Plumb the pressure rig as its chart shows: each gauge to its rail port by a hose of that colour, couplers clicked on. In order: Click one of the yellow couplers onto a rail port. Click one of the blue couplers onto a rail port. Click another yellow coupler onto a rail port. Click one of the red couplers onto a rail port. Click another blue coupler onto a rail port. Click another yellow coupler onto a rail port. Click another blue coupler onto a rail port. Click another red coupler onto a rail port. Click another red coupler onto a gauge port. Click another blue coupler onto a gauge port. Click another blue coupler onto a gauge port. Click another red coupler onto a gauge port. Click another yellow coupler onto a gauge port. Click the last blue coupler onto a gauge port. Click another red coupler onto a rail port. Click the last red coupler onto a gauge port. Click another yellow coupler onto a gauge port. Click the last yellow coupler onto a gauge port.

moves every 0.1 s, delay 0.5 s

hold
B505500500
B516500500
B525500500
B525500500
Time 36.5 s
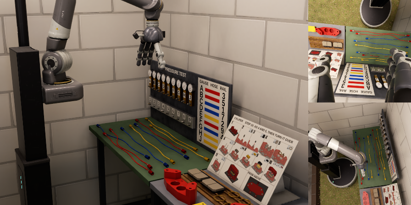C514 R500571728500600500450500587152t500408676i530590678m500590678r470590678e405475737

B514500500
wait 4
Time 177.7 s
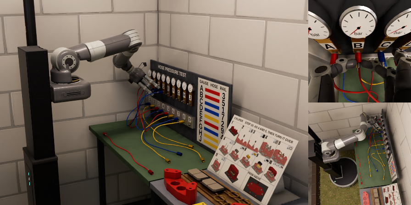C514 R491640907566571526536500407009t500481659i530594677m500513660r470595676e469551802

R487487483t500495499i500520488m500509500r500520489
R484487470i500521487r500517490e505480482
R484490460t500500499i500516489r500515489e507478475
R485494453i500512491r500515488e507477472
R488497450499501500500i500507494r500510492e506479472
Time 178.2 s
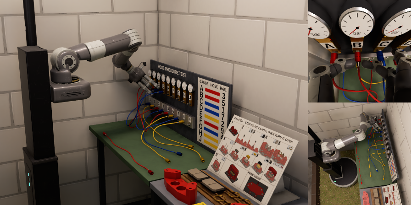C514 R491639906566571526536500407015t500477659i530594677m500516660r470595676e468549801

R493500450498502501500i500503497r500505496e505482472
R503505451497504501500i500503497r500502499e505487474
R512510453497505500500i500505496e506492475
R519514455497505500500e507497476
R523515457496505500500e507500477
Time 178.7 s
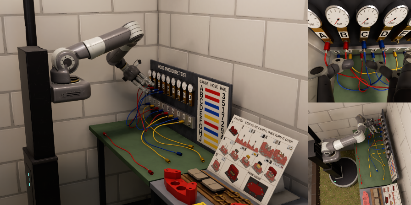C514 R483633888566570527537501407028t500473658i530621660m500525660r470618662e472538790

R525515459496505499500i500501499e507502477
R525517459496506499500e507504478
R525516459496506500500e506504478
R525516459496505500500e505504477
R525516459497505499500e505505477
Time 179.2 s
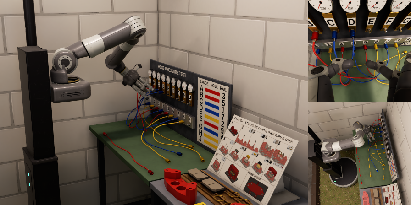C514 R487637862567571520531497405028t500473658i530624658m500525660r470625657e476532774

R525516459497506499500e505506478
R525516459497505500500e504506478
R525517459496505500500e504507477
R525516459496505500500e503508479
R525516460497505499500e502507480
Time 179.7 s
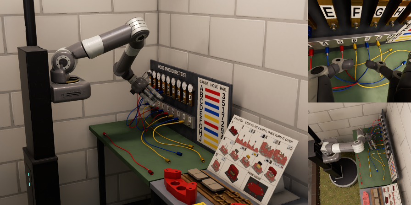C514 R502646839569571508521490403028t500473658i530625657m500525660r470624657e480534761

R525516460497505499500e502508480
R525516459497506500500e502509480
R525518460497506500500e502511482
R524521462497505499500e503516485
R519530468497504499500e505523489
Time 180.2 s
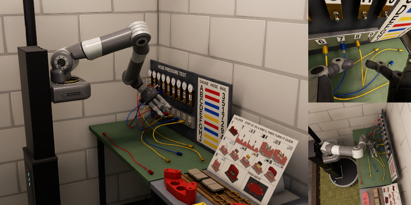C514 R517655816570571497512484402028t500473658i530625657m500525660r470624657e483538749

R514538476498503500500e506529495
R509544487e507536501
R506545497e507541507
R512539505e505536510
R519529510e503529512
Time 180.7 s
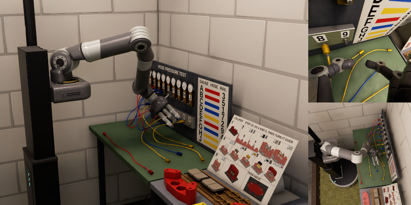C514 R530664796570570486502479402028t500473658i530625657m500525660r470624657e484544738

R518520509
R510514506
R494509499
R480504491
R472501487e500499488
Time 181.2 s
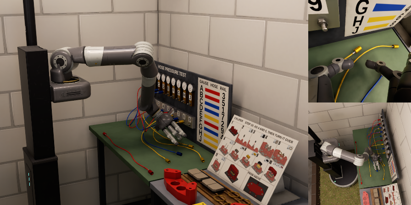C514 R539688788570569482498476403028t500473658i530625657m500525660r470624657e488563739

R470499486
R474495488
R481487492499501500500
R488475496500505500500e499481497
R493465499501509500500e498475499
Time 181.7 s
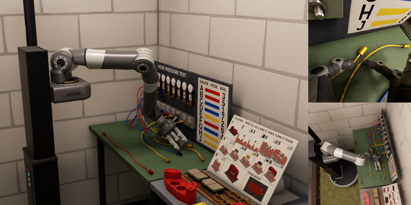C514 R540696788570569482498476403028t500473658i530625657m500525660r470624657e488569742

R495461501502513499500e497473504
R494463502502517499500e498476510
R496470503502518499500e499482515
R498480504502518499500e500489518
R500490505501518500500e501497521
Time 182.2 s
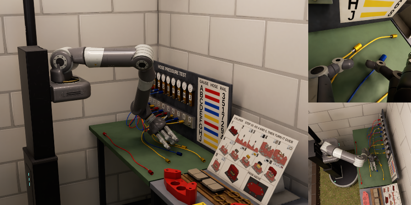C514 R527690783569569481496477403028t500473658i530625657m500525660r470624657e488563737

R504496507501518499500e501500524
R507505509502518499500e502509524
R509512509502518499500e503517523
R511521510502518498500e503525525
R513529511502517498500e502532526
